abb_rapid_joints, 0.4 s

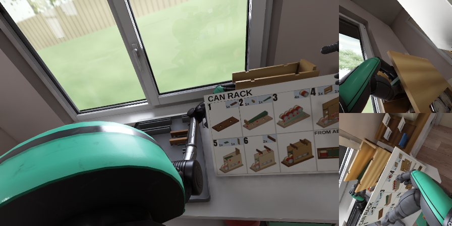R joints 119 -12 -85 30 116 -75 84, 619 216 341, -39 79 -47, 65 -12 -75, 96, tips 15 -12 123, 21 106 124, 4 106 125, -13 107 122, -28 104 102. L joints 43 16 49 61 108 -72 -99, 636 485 171, 92 -33 -19, -18 7 -98, 4, tips 16 -35 123, 24 -53 126, 7 -54 125, -11 -43 56, -22 -42 51. Torso joints 130. Base. Head 63 27. Camera 167 82 522, 26 80 -54, 86 -45 -25
T_ROB_R: MoveAbsJ [118.8,-12.2,-84.8,29.5,115.7,-75.1,84.4], vmax, fine, tool0;
T_ROB_R: g_MoveTo 96.0;
T_ROB_R: Set_thumb [15.0,-12.1,123.1];
T_ROB_R: Set_index [21.1,105.7,124.2];
T_ROB_R: Set_middle [4.0,106.3,125.3];
T_ROB_R: Set_ring [-12.5,106.7,121.6];
T_ROB_R: Set_little [-28.1,104.4,102.2];
T_ROB_L: MoveAbsJ [42.5,16.1,48.8,61.3,107.6,-72.3,-99.2], vmax, fine, tool0;
T_ROB_L: g_MoveTo 3.7;
T_ROB_L: Set_thumb [15.8,-35.0,123.5];
T_ROB_L: Set_index [24.0,-53.2,125.9];
T_ROB_L: Set_middle [6.6,-54.3,124.8];
T_ROB_L: Set_ring [-10.5,-43.0,56.0];
T_ROB_L: Set_little [-22.1,-41.6,51.0];
Set_torso [130.1];
Set_base [0.0,0.0,0.0];
Set_head [63.4,26.5];

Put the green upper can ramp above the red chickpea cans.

T_ROB_R: Set_thumb [14.9,-12.0,123.1];
T_ROB_L: MoveAbsJ [42.7,16.4,49.2,58.9,107.9,-73.3,-101.0], vmax, fine, tool0;
T_ROB_L: g_MoveTo 0.0;
T_ROB_L: Set_thumb [18.5,-52.8,117.0];
T_ROB_L: Set_index [21.0,-42.1,121.5];
T_ROB_L: Set_middle [5.9,-46.3,120.3];
T_ROB_L: Set_ring [-10.3,-42.9,55.8];
T_ROB_L: Set_little [-21.4,-40.8,51.7];
Set_base [0.1,0.0,0.0];
